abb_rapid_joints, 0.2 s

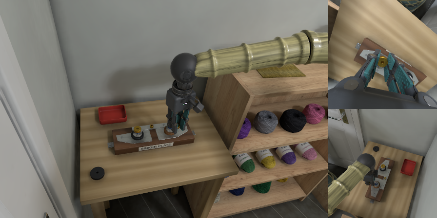R joints 123 39 60 109 -68 -75 -119, 699 -132 926, 1 0 -100, 2 100 0, 21. Torso joints 500. Base. Camera 242 250 1512, 62 -43 -66, -52 -85 7
MoveAbsJ [123.1,38.6,60.1,108.6,-68.2,-75.5,-118.6], vmax, fine, tool0;
g_MoveTo 21.2;
Set_torso [499.7];
Set_base [0.0,0.0,0.0];

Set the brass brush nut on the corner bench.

MoveAbsJ [125.9,39.2,56.8,113.2,-67.8,-72.6,-93.6], vmax, fine, tool0;
g_MoveTo 11.7;
Set_torso [501.4];
Set_base [0.1,0.0,0.0];
